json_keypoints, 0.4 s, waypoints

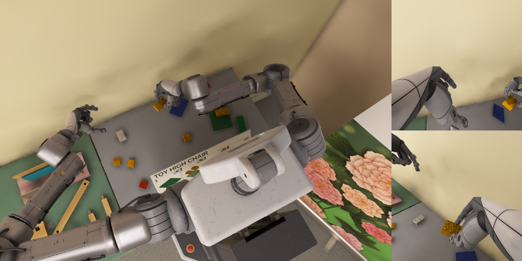R 514 48 215, -10 33 -94, 96 29 0, 12, tips 16 32 134, 16 73 135, 7 48 68, -11 46 60. L 525 299 283, 0 -68 -73, -100 0 0, 50, tips 11 -5 134, 16 -97 135, 7 -47 80, -11 -44 71. Base. Camera 16 186 1335, 28 -18 -94, -45 -89 4
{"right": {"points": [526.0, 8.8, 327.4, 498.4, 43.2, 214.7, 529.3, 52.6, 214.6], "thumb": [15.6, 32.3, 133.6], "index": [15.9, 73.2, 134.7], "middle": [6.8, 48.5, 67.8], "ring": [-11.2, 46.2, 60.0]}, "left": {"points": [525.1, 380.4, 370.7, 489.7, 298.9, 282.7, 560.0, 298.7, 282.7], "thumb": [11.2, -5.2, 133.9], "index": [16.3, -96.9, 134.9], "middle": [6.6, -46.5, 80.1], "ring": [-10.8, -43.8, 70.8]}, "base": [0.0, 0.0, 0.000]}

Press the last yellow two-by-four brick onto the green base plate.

{"right": {"points": [521.9, 57.5, 201.1, 509.1, 95.2, 87.4, 529.0, 96.9, 87.5], "thumb": [15.6, 68.3, 117.6], "index": [23.2, 35.3, 117.8], "middle": [6.8, 47.7, 68.3], "ring": [-11.2, 46.0, 60.3]}, "left": {"points": [524.7, 380.6, 371.3, 489.2, 299.2, 283.2, 559.8, 298.9, 283.3], "thumb": [10.8, -4.4, 134.1], "middle": [6.6, -46.5, 80.2], "ring": [-10.8, -44.1, 70.3]}, "base": [-0.2, 0.0, 0.000]}
